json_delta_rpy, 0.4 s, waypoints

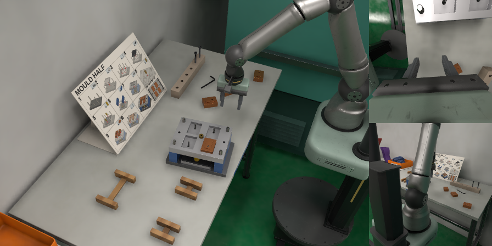R 446 225 997, 0 1 -100, 98 18 0, 55. Base. Camera 140 1263 1991, 30 -63 -72, -90 -43 0

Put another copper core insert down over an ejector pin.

{"arm": {"position": {"x": 1.4, "y": -144.5, "z": -8.6}, "rotation": {"roll": -0.6, "pitch": -0.1, "yaw": 1.3}, "grip": 0.53}, "base": {"forward": 0.0, "left": 0.2, "turn_left": 0.0}}
